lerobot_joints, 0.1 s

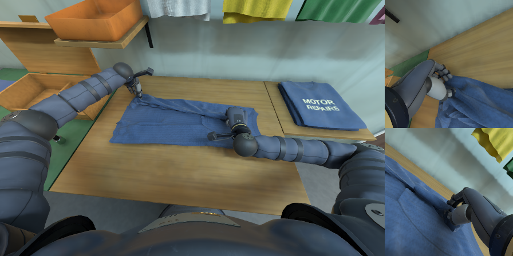R joints 49 53 -81 135 -15 -88 90, 496 -188 832, 54 -7 -84, 83 -12 55, 0, tips 16 42 122, 21 58 125, 4 57 124, -13 53 122, -28 55 109. L joints 74 37 -78 73 46 -68 59, 705 259 816, 0 0 -100, -96 -29 0, 27, tips 15 -26 124, 21 -68 125, 4 -68 125, -12 -69 122, -27 -70 110. Torso joints 591. Base. Head -3 54. Camera 122 -4 1292, 58 -3 -81, -5 -100 0
{"right_j1.pos": 48.8, "right_j2.pos": 53.3, "right_j3.pos": -81.4, "right_j4.pos": 135.0, "right_j5.pos": -14.7, "right_j6.pos": -87.8, "right_j7.pos": 90.1, "right_grip.pos": 0, "right_thumb_x.pos": 15.9, "right_thumb_y.pos": 42.1, "right_thumb_z.pos": 122.0, "right_index_x.pos": 20.9, "right_index_y.pos": 57.6, "right_index_z.pos": 124.7, "right_middle_x.pos": 4.0, "right_middle_y.pos": 57.4, "right_middle_z.pos": 124.4, "right_ring_x.pos": -12.5, "right_ring_y.pos": 53.5, "right_ring_z.pos": 121.9, "right_little_x.pos": -27.8, "right_little_y.pos": 55.2, "right_little_z.pos": 109.0, "left_j1.pos": 74.2, "left_j2.pos": 36.6, "left_j3.pos": -77.5, "left_j4.pos": 73.4, "left_j5.pos": 46.0, "left_j6.pos": -67.7, "left_j7.pos": 59.1, "left_grip.pos": 28, "left_thumb_x.pos": 14.9, "left_thumb_y.pos": -25.8, "left_thumb_z.pos": 124.3, "left_index_x.pos": 21.1, "left_index_y.pos": -68.2, "left_index_z.pos": 125.4, "left_middle_x.pos": 4.4, "left_middle_y.pos": -68.0, "left_middle_z.pos": 124.9, "left_ring_x.pos": -12.3, "left_ring_y.pos": -68.6, "left_ring_z.pos": 121.6, "left_little_x.pos": -27.4, "left_little_y.pos": -70.4, "left_little_z.pos": 109.5, "t1.pos": 590.6, "forward.pos": 0.0, "left.pos": 0.0, "turn_left.pos": 0.0, "pan.pos": -2.8, "tilt.pos": 54.5}

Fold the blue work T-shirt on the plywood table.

{"right_j1.pos": 48.9, "right_j2.pos": 53.3, "right_j3.pos": -81.4, "right_j4.pos": 134.9, "right_j5.pos": -14.6, "right_j6.pos": -87.8, "right_j7.pos": 90.1, "right_grip.pos": 0, "right_thumb_x.pos": 16.8, "right_thumb_y.pos": 49.3, "right_thumb_z.pos": 119.3, "right_index_x.pos": 20.5, "right_index_y.pos": 51.4, "right_index_z.pos": 122.5, "right_middle_x.pos": 4.2, "right_middle_y.pos": 56.2, "right_middle_z.pos": 124.2, "right_ring_x.pos": -12.5, "right_ring_y.pos": 53.5, "right_ring_z.pos": 122.0, "right_little_x.pos": -27.8, "right_little_y.pos": 55.2, "right_little_z.pos": 109.0, "left_j1.pos": 74.0, "left_j2.pos": 36.5, "left_j3.pos": -77.6, "left_j4.pos": 73.1, "left_j5.pos": 46.1, "left_j6.pos": -67.6, "left_j7.pos": 59.0, "left_grip.pos": 25, "left_thumb_x.pos": 15.4, "left_thumb_y.pos": -29.9, "left_thumb_z.pos": 123.3, "left_index_x.pos": 21.1, "left_index_y.pos": -64.7, "left_index_z.pos": 124.9, "left_middle_x.pos": 4.6, "left_middle_y.pos": -67.4, "left_middle_z.pos": 125.0, "left_ring_x.pos": -12.3, "left_ring_y.pos": -62.6, "left_ring_z.pos": 121.6, "left_little_x.pos": -27.3, "left_little_y.pos": -64.9, "left_little_z.pos": 109.5, "t1.pos": 590.5, "forward.pos": 0.0, "left.pos": 0.0, "turn_left.pos": 0.0, "pan.pos": -2.7, "tilt.pos": 54.5}
